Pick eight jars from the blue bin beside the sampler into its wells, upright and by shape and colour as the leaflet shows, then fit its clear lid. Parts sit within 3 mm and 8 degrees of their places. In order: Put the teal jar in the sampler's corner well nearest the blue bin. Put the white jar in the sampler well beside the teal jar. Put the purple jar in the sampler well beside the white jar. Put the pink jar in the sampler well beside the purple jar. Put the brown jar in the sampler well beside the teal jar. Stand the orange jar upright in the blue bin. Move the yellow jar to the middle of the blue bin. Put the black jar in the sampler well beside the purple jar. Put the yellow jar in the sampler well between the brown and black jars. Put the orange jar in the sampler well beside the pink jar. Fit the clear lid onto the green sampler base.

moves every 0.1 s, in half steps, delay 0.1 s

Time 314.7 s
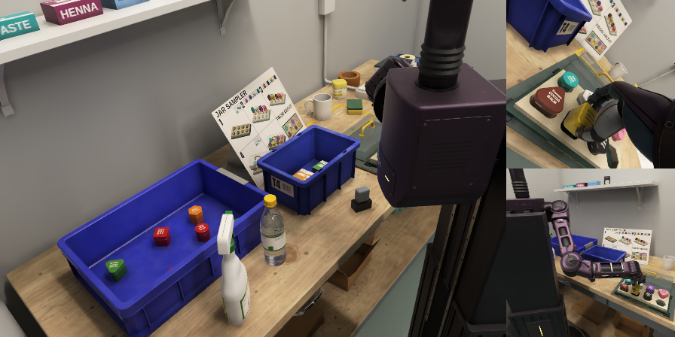C535 R615690546502599512428494569036t513512605i521561605m505560605r491536547l481535543e624639462

R498510499
R496510499
R497510497
R499510497
R499510497
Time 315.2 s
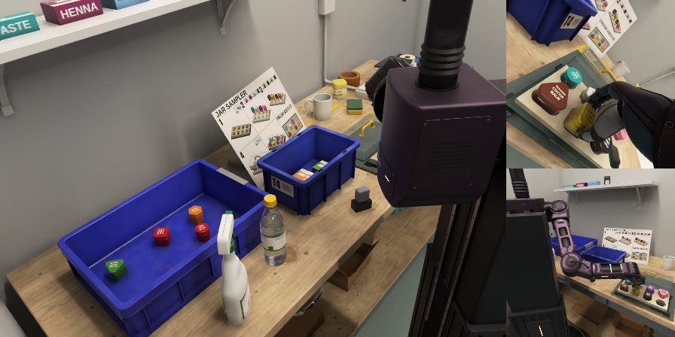C535 R615693547504599513427494569036t513512605i521561605m505561605r491536547l481535543e623640462

R496508499
R496508499
R499506497
R499502497
hold
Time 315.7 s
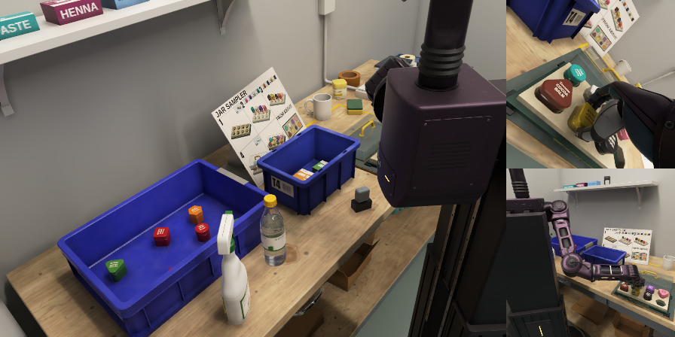C535 R615696547504599513427494568036t513512605i521561605m505561605r491536547l481535543e622641462

hold
R499494497t501513498i499495499m500493498
R499488496t500503500i500499500m500498500
R499466496500498500500t500498500i500502500m500502500
R496440494500496500500t500497500i500504500m500504500
R481406494499486504500t500496500i500504500m500504500e517478499
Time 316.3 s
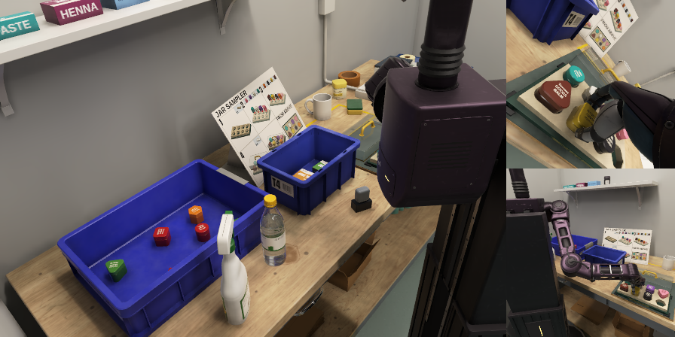C535 R615693546504599513427494568039t513511605i521562605m505562606r491536547l481535543e623640461

R463386490500478506500e515478505
R436390483501476509500t500501500i500503500m500503500r500498502l501498502e516478501
R414406473501474509500t500503500i499502500r500499503l500499502e515478499
R393432466501474511500m500502500r500499506l500499503e510486497
R380454461502476511500r500499504e500498500
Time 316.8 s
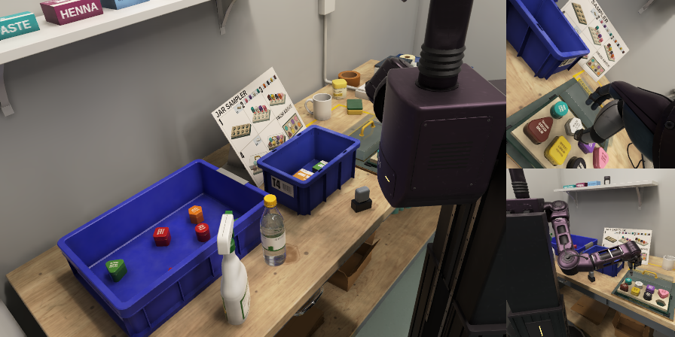C535 R603667543497599514416490554046t513509605i521567605m505567606r491535549l482534544e628634460

R374476461502478513500r500500503
R368488459502478513500r500500502l501498503
R368496459500478513500
R366498459500478513500l501499502
R366500459501480511500r500500501l500500501
